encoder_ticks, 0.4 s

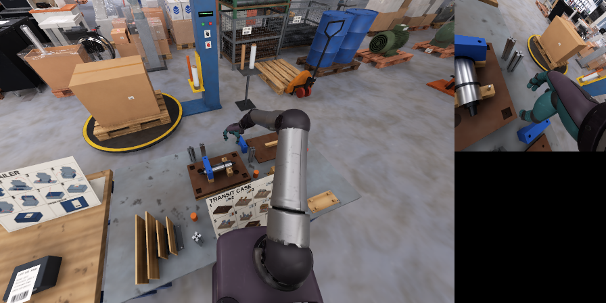R joints 12 66 19 60 25 45 -81, 697 84 981, -6 4 -100, 50 86 0, 55, tips 15 11 124, 24 82 125, 7 82 125, -10 40 66, -21 39 60. Torso joints 820. Base. Camera 20 149 1701, 63 -4 -77, -6 -100 0
2190,2797,2269,2735,2334,2560,1126,55,15,11,124,24,82,125,7,82,125,-10,40,66,-21,39,60,820,0,0,2048

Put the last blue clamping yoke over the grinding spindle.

2168,2778,2200,2795,2414,2358,1348,56,15,11,124,24,82,125,7,83,125,-10,40,66,-21,39,60,820,0,0,2048
